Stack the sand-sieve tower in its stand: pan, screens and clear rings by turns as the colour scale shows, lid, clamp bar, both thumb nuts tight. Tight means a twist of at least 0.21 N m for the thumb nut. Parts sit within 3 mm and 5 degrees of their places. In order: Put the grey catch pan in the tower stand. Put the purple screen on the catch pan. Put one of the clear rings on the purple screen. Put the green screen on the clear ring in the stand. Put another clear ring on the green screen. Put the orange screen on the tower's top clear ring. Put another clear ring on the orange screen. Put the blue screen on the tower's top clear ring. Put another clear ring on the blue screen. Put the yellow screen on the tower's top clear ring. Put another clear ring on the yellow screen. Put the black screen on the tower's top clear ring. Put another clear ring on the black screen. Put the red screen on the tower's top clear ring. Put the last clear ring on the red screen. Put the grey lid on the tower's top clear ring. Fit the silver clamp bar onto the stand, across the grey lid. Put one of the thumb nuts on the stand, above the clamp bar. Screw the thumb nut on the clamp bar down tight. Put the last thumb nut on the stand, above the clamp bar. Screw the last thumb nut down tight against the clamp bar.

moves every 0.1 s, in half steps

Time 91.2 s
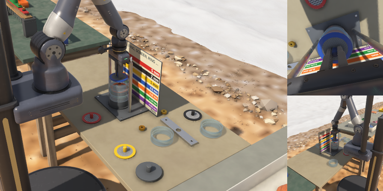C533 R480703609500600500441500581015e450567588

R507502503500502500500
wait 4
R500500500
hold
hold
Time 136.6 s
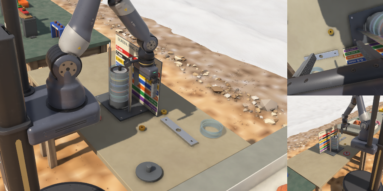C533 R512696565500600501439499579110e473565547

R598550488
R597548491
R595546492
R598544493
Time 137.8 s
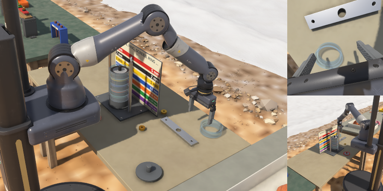C533 R576725561499600500440499580110e515609547

R568526497499502498500
R553520499499502498500
R534512498
R515504498
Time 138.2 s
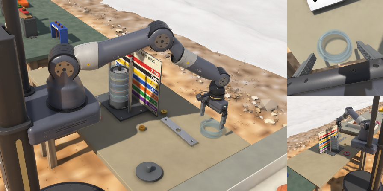C533 R588730560500600500441500581110e520623546

hold
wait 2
R498498501
hold
R498498504
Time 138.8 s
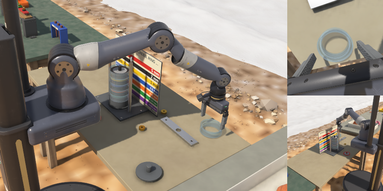C533 R588730561500600500441500581110e520624546

hold
hold
hold
R502506499
R503518498
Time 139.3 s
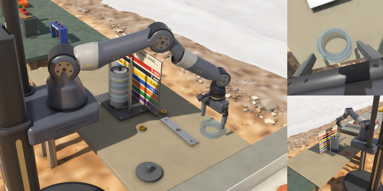C533 R589731561500600500441500581110e520624547

R501532497
R499538498
R498532501
R498522501
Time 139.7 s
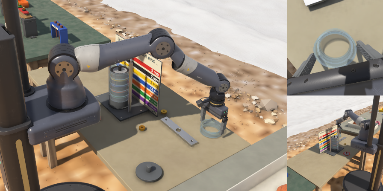C533 R589738561500600500441500581110e521630547

R497514499
R499508498
hold
hold
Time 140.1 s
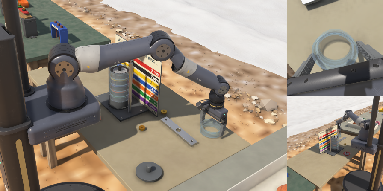C533 R589740561500600500441500581110e522632547

R497498499500500500482
hold
hold
hold
